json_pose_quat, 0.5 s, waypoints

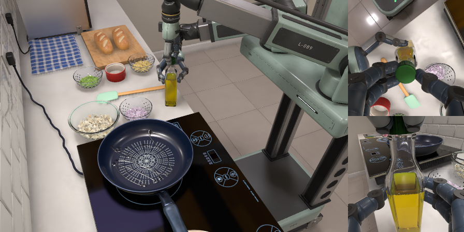R 538 -160 116, 44 86 -25, 89 -45 0, 40, tips 0 -29 144, 12 28 146, -12 28 146. L 542 -157 209, 0 0 -100, 62 78 0, 20, tips 0 20 145, 12 -18 146, -12 -15 145. Camera 896 707 791, -29 -67 -68, -92 38 1
{"right": {"position": [0.538, -0.160, 0.116], "rotation": [0.319, -0.675, -0.415, -0.520], "gripper": 0.040, "thumb": [0.000, -0.029, 0.144], "index": [0.012, 0.028, 0.146], "middle": [-0.012, 0.028, 0.146]}, "left": {"position": [0.542, -0.157, 0.209], "rotation": [0.001, -0.330, -0.944, 0.001], "gripper": 0.020, "thumb": [0.000, 0.020, 0.145], "index": [0.012, -0.018, 0.146], "middle": [-0.012, -0.015, 0.145]}}

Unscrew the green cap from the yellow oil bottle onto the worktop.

{"right": {"position": [0.539, -0.160, 0.114], "rotation": [0.319, -0.677, -0.413, -0.519], "gripper": 0.025, "thumb": [0.000, 0.005, 0.131], "index": [0.012, -0.003, 0.134], "middle": [-0.012, -0.002, 0.135]}, "left": {"position": [0.542, -0.152, 0.209], "rotation": [0.000, 0.113, -0.994, 0.001], "gripper": 0.005, "thumb": [0.000, -0.014, 0.126], "index": [0.012, 0.009, 0.134], "middle": [-0.012, 0.007, 0.135]}}
